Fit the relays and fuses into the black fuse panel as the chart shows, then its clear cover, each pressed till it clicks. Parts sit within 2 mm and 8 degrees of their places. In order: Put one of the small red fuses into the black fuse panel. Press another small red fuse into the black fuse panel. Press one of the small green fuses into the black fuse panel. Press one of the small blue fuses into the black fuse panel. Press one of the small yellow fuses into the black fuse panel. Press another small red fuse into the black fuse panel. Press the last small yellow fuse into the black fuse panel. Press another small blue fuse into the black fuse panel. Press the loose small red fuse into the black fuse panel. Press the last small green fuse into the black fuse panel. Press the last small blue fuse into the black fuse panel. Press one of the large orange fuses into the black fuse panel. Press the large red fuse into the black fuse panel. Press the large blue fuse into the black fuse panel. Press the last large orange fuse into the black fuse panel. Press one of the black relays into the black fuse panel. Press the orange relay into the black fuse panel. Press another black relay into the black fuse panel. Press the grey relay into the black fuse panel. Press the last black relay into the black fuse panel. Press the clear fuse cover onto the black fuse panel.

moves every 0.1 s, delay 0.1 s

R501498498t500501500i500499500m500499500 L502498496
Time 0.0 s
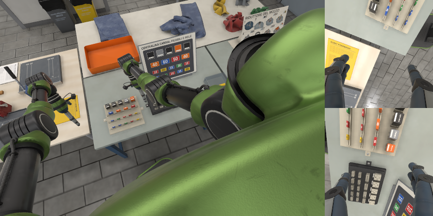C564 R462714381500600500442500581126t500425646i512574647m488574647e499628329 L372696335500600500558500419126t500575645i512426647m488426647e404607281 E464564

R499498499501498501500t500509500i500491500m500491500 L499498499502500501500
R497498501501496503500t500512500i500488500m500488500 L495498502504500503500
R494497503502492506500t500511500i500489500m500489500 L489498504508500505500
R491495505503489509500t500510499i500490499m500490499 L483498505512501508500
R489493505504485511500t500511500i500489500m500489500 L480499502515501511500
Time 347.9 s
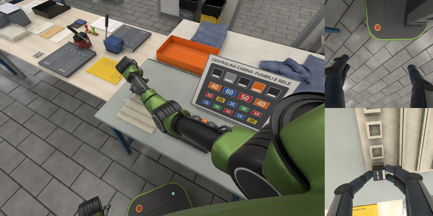C556 R463680405497600494451493413025t500479646i512521647m488522646e505623322 L431734233496600503523504403126t500575645i512426647m488426647e469642180 E479556

Rt500517493i500487495m500488496
Rt500527487i500479492m500481493
Rt500528486i500477491m500479492
R500495499i500477491m500478491
R501489499
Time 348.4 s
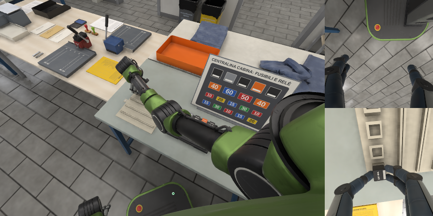C556 R463680405497600494451493413022t500482644i512520646m488521646e505623322 L431734233496600503523504403126t500575645i512426647m488426647e469642180 E479556

R501480499
R503473498
R511468493
R521468486
R535477477
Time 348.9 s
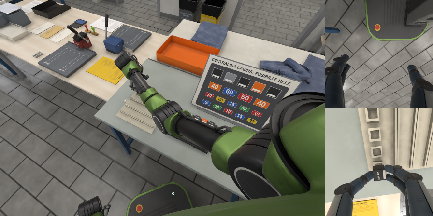C556 R465671404497600494451494413022t500482644i512520646m488521646e506624321 L431734233496600503523504403126t500575645i512426647m488426647e469642180 E479556

R546487469499500500500
R554495465
R557499463
R558500463498500500500
R558500463
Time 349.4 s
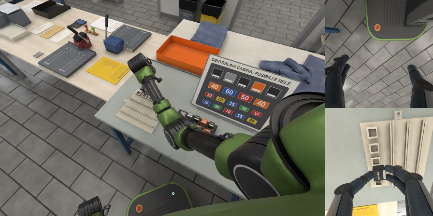C556 R483667391496600494451493413022t500482644i512520646m488521646e517638311 L431734233496600503523504403126t500575645i512426647m488426647e469642180 E479556

R557500463
R557500463499500500500t500525488
R557500463
R557500463499500500500
R557500464
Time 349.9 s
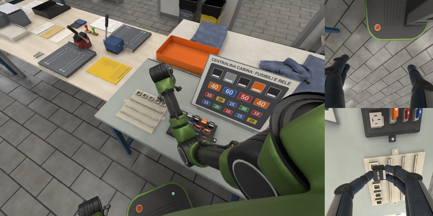C556 R506667376495600493451492413022t500482644i512520646m488521646e530649297 L431734233496600503523504403126t500575645i512426647m488426647e468643181 E479556

R555500465
R549502468
R541505472499500500500
R529511480
R518515488
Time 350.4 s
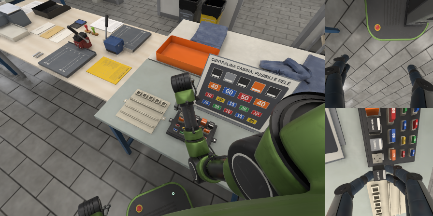C556 R525667364495600492451491413022t500482644i512520646m488521646e540655283 L431734233496600503523504403126t500575645i512426647m488426647e468643181 E479556

R508515494
R503511498
hold
hold
hold
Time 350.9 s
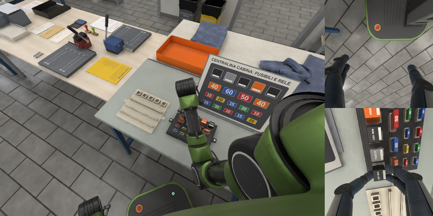C556 R530673361495600492451490413022t500482644i512520646m488521646e543656277 L431734233496600503523504403126t500575645i512426647m488426647e468643181 E479556

hold
R500500499
hold
R500501500
R500503500t500525489i500476490m500477490
R500504500
R500506499
R500506499
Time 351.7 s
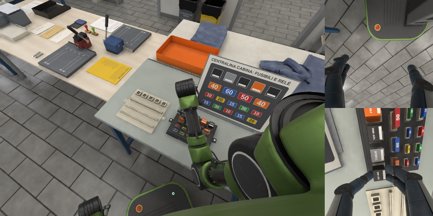C556 R530674361495600492451490413022t500481644i512520646m488520646e543656277 L431734233496600503523504403126t500575645i512426647m488426647e468643181 E479556

R500507499
R500508499
R500510499
R500511500
R500511500
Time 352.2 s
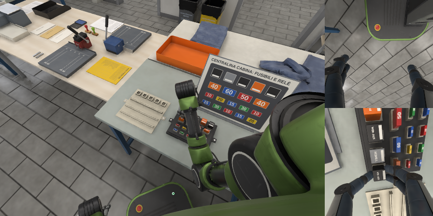C556 R530676362495600492451491413022t500481644i512520646m488520646e543656276 L431734234496600503523504403126t500575645i512426647m488426647e468643181 E479556

hold
R501508499
hold
R500507500
hold
Rt500523490i500479492m500480492
R500505500t500510496i500490497m500490497
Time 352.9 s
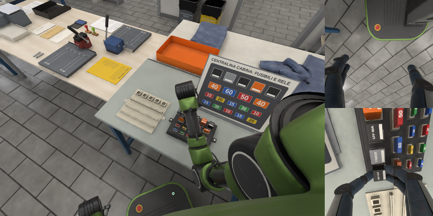C556 R530677362495600492451491413022t500481644i512520646m488520646e543656276 L431734234496600503523504403126t500575645i512426647m488426647e468643182 E479556

R500502500t500499500i500500501m500500501
R500500500t500498500i500501500m500501500
R500498500t500497500i500502500m500502500
R500495499t500496500i500503499m500503499
R500489499t500489501i500510500m500510500
R500483499t500483501i500516500m500516500
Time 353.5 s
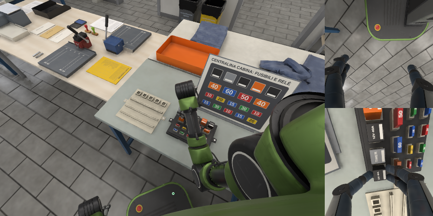C556 R530676361495600492451490413028t500478644i512523646m488523646e543656276 L431734233496600503523504403126t500575645i512426647m488426647e468643181 E479556

R500478500m500513501
R500473499i500508500
R501468499
R501469499
R500473500
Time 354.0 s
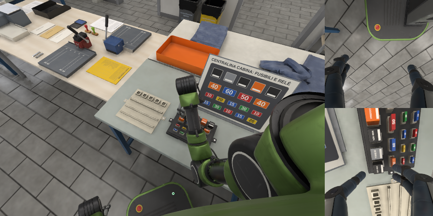C556 R530667361495600492451491413060t500461645i512538646m488538647e542656280 L431734233496600503523504403126t500575645i512426647m488426647e468643181 E479556

R500483499
R500490499
hold
hold
hold
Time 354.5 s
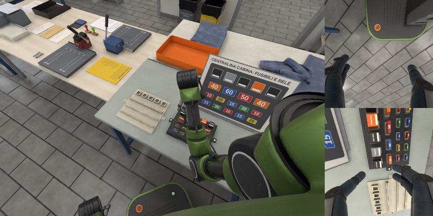C556 R530660361495600492451490413060t500461645i512538646m488538647e541655284 L431734233496600503523504403126t500575645i512426647m488426647e468643181 E479556

hold
B499501496
B497502488
R500500499 B494505477
B491507466
B488510456
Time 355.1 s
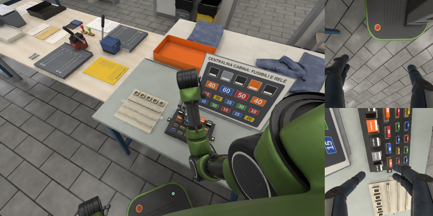C556 R530660361495600491451490413060t500461645i512538646m488538647e541655283 L431734233496600503523504403126t500575645i512426647m488426647e468643180 E479556

B486512446
B484514438
B482515430
B480516425
B480517421
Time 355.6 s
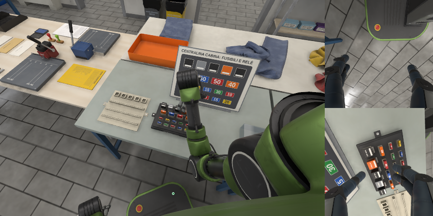C556 R530660361495600492451490413060t500461645i512538646m488538647e541655284 L431734233496600503523504403126t500575645i512426647m488426647e468643181 E479556

B479518419
B479518417
B479518418
B480518420
B481517424
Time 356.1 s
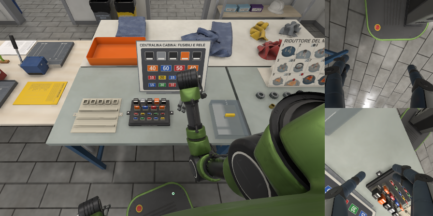C556 R530660361495600492451490413060t500461645i512538646m488538647e541655284 L431734233496600503523504403126t500575645i512426647m488426647e468643181 E479556

B482515430
B484514437
B485512445
B488510454
B491507464
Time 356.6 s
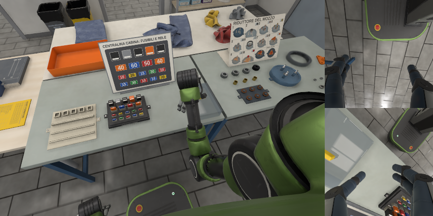C556 R530660361495600492451490413060t500461645i512538646m488538647e541655284 L431734233496600503523504403126t500575645i512426647m488426647e468643181 E479556

B494505475
B496503487
hold
hold
hold
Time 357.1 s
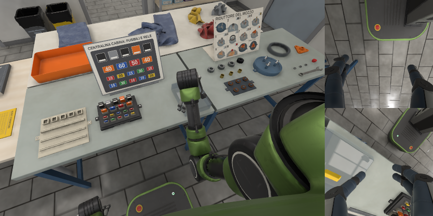C556 R530660361495600492451490413060t500461645i512538646m488538647e541655284 L431734233496600503523504403126t500575645i512426647m488426647e468643181 E479556

hold
hold
R503500504501507499500
R505500510501514499500
R509501518501519498500
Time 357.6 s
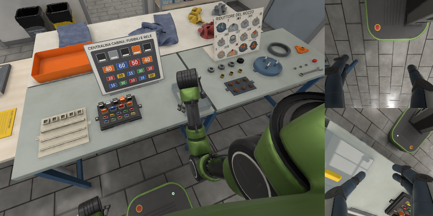C556 R530660362495600492448491415060t500461645i512538646m488538647e541655284 L431734233496600503523504403126t500575645i512426647m488426647e468643181 E479556

R512502525501521498500
R516503532502521498500
R519503538502521498500
R521504542502521498500
R522504544502521498500
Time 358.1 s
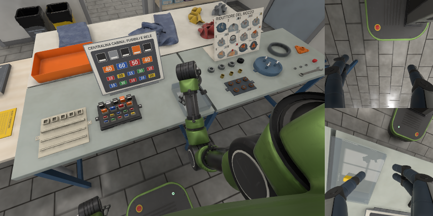C556 R536662374496600495426494434060t500461645i512538646m488538647e540652293 L431734233496600503523504403126t500575645i512426647m488426647e468643181 E479556

R521506543502521498500
R519507538502521498500
R515510529502522498500
R510512519502520498500
R506512510502515498500
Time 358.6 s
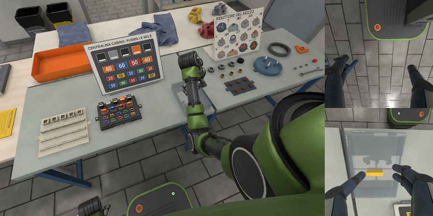C556 R544665390497600498409497459060t500461645i512538646m488538647e540646306 L431734233496600503523504403126t500575645i512426647m488426647e468643180 E479556

R503510504
hold
hold
hold
hold
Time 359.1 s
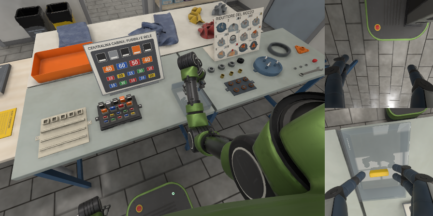C556 R545668392499600499405499468060t500461645i512538646m488538647e540645308 L431734233496600503523504403126t500575645i512426647m488426647e468643181 E479556

R499500502500499500500
R499500505
R498501507
R498501506
R499503504
R499505502
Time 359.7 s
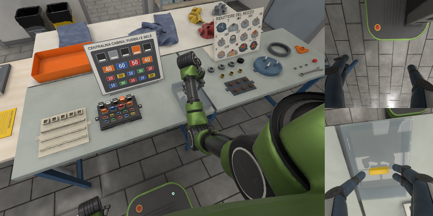C556 R544669394499600499405498467060t500461645i512538646m488538647e540644309 L431734233496600503523504403126t500575645i512426647m488426647e468643180 E479556

R500509500
R500512499
R500511499
R500507499
hold
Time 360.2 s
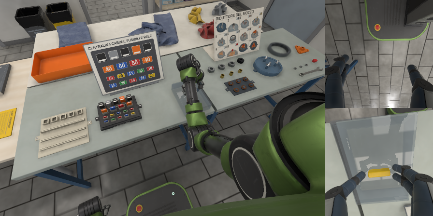C556 R544673395499600499405498467060t500461645i512538646m488538647e540645309 L431734233496600503523504403126t500575645i512426647m488426647e468643181 E479556

hold
hold
Rt500504500i500496500m500496500
Rt500505500i500495500m500495500
Rm500495500
Rt500505500i500495500m500495500
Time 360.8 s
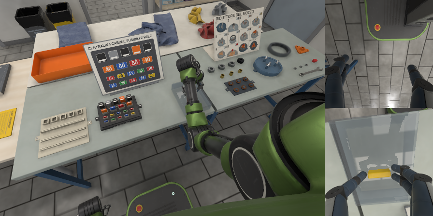C556 R544673395499600499405498467055t500464645i512536646m488536647e540645308 L431734233496600503523504403126t500575645i512426647m488426647e468643181 E479556

Rt500505500i500495500m500495500
Rm500495500
Rt500499500i500495500m500495500
Rt500506499m500495499
Rt500518495i500488497m500487496
Rt500529490i500481494m500480494
Rt500530489i500478493m500478493
R500495499t500530489i500477493m500476493
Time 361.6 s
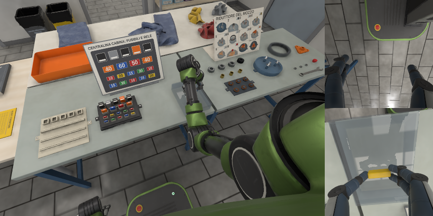C556 R544674395499600499405498467042t500471644i512529646m488529646e540645308 L431734233496600503523504403126t500575645i512426647m488426647e468643180 E479556

R500490499t500529489
R500482499
R499474499501498500500
R496464498500492500500
R491459497500485500500
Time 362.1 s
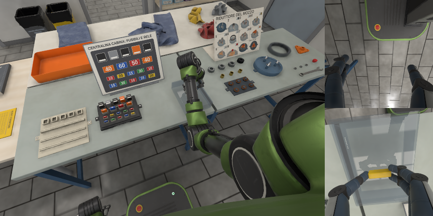C556 R544668394499600500406498466041t500471644i512529646m488529646e540644309 L431734233496600503523504403126t500575645i512426647m488426647e468643180 E479556

R478459494500480501500
R465464490500478501500
R453473488500477500500
R446482487499477500500
R443490486499477500500
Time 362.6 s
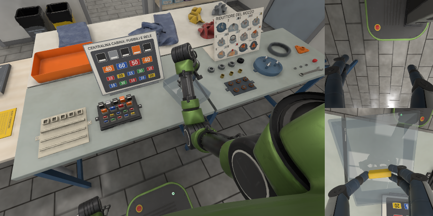C556 R532654392498600499419498441041t500471644i512529646m488529646e536643311 L431734233496600503523504403126t500575645i512426647m488426647e468642180 E479556

R442495486499477500500
R442497485500477501500
R442498485500477501500
R442499485500477501500
R442499485500477501500
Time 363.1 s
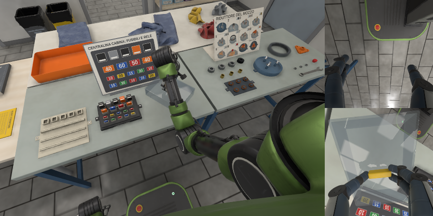C556 R509653387499600498442497418041t500471644i512529646m488529646e528644308 L431734233496600503523504403126t500575645i512426647m488426647e468643180 E479556

R442499486499477501500
R442498485499477501500
R442498486499477501500
R442498485500477501500
R442498486500477501500
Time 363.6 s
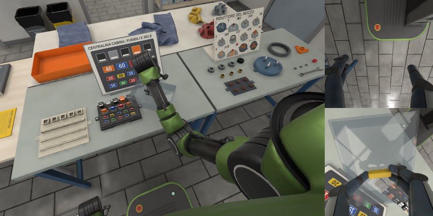C556 R485653381500600496472496404041t500471644i512529646m488529646e520643305 L431734233496600503523504403126t500575645i512426647m488426647e468643180 E479556

R442499485500477500500
R442498486500477501500
R442499485500478501500
R443499485500478501500
R443500485500477501500
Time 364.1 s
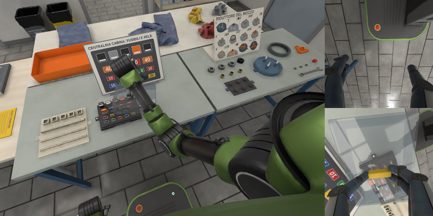C556 R460653376501600496504496400041t500471644i512529646m488529646e511640304 L431734233496600503523504403126t500575645i512426647m488426647e469642180 E479556

R444503486500477501500
R446507487500478501500
R456514489500485501500
R467520491500492501500
R481523494
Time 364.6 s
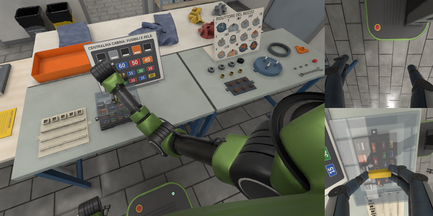C556 R439656371502600496533495406041t500471644i512529646m488529646e502635304 L431734233496600503523504403126t500575645i512426647m488426647e469643181 E479556

R492522497500499501500
R499516499
R501510499
hold
hold
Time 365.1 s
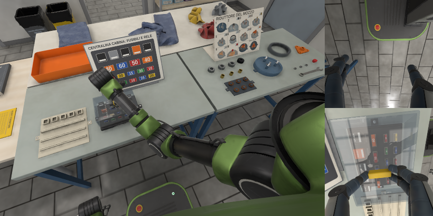C556 R435664370501600496534495406041t500471644i512529646m488529646e502636302 L431734233496600503523504403126t500575645i512426647m488426647e469643180 E479556

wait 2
R501500500
R502502499502501500500
R502503499503501501500
R502502498
R502502499
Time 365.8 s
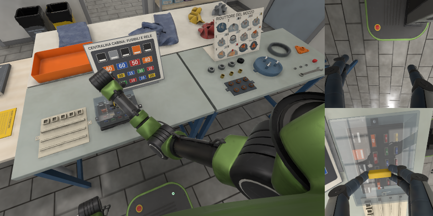C556 R435665370501600497533497406041t500471644i512529646m488529646e502636301 L431734233496600503523504403126t500575645i512426647m488426647e469642180 E479556

R502502499
R501503499
R501504499
R501506499
R501506499
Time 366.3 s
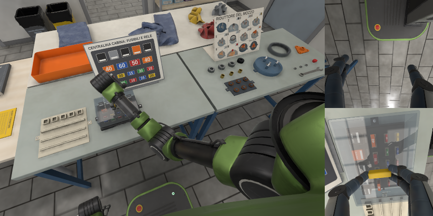C556 R436667370500600498533498406041t500471644i512529646m488529646e503637300 L431734233496600503523504403126t500575645i512426647m488426647e469643181 E479556

R501506499
R501506500
R501506500
R501506499
R501508499
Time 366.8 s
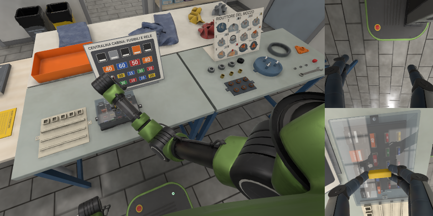C556 R435670370500600498533498406041t500471644i512529646m488529646e504638300 L431734233496600503523504403126t500575645i512426647m488426647e469643181 E479556

R501510499
R501510499
hold
hold
R501507499500500499500t500527490i500478494m500477493
R501504499t500518494i500486496m500485496
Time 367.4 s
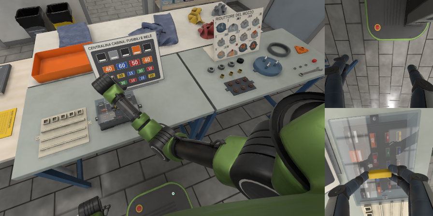C556 R435670371500600498533498406041t500472644i512529646m488529646e503638301 L431734234496600503523504403126t500575645i512426647m488426647e468643181 E479556

R501503499t500500501i500501500m500501500
R501501499t500487501i500512500m500512500
R501496499t500484501i500513500m500513500
R501491498t500483501i500513500m500513500
R501485499t500486500i500506500m500506500
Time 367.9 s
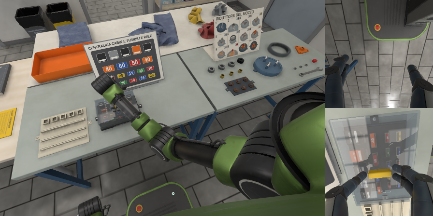C556 R435669370501600498533498406062t500460645i512540646m488540646e503638300 L431734233496600503523504403126t500575645i512426647m488426647e469643181 E479556

R501479499t500497500i500501500m500501500
R502473497t500502500
R504468493
R506462484
R509460476
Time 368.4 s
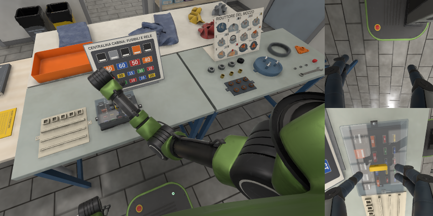C556 R436660369501600498533498406071t500455645i512543646m488543646e502636301 L431734233496600503523504403126t500575645i512426647m488426647e469643181 E479556

R512461470t500501500
R513465469
R512471471
R510477476
R507483482
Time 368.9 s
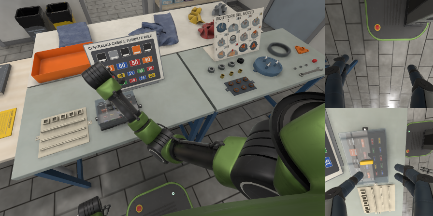C556 R440645358501600499533499406070t500456645i512543646m488543646e502638298 L431734233496600503523504403126t500575645i512426647m488426647e469643181 E479556

R505487487
R503492492
hold
hold
hold
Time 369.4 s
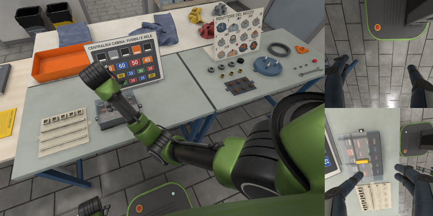C556 R441641354501600498533498406070t500456645i512543646m488543646e501638297 L431734233496600503523504403126t500575645i512426647m488426647e469643181 E479556

hold
hold
hold
hold
hold
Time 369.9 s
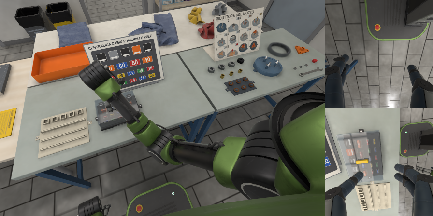C556 R441641354501600498533498406070t500456645i512543646m488543646e501638297 L431734233496600503523504403126t500575645i512426647m488426647e469643181 E479556

hold
hold
hold
hold
hold
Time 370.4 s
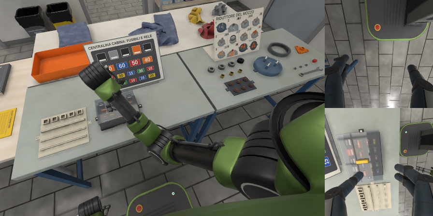C556 R441641354501600498533498406070t500456645i512543646m488543646e501638297 L431734233496600503523504403126t500575645i512426647m488426647e469643181 E479556

done
